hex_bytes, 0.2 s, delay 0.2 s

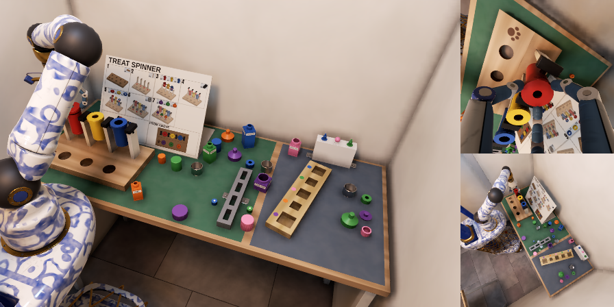R -510 659 974, 4 99 11, 34 -11 93, 50, tips 0 -33 146, 29 17 146, -28 17 146. Base. Camera 838, 3 66 75, 100 -5 0

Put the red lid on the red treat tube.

80380480D800800800C0F800800800800800800800800800800800800
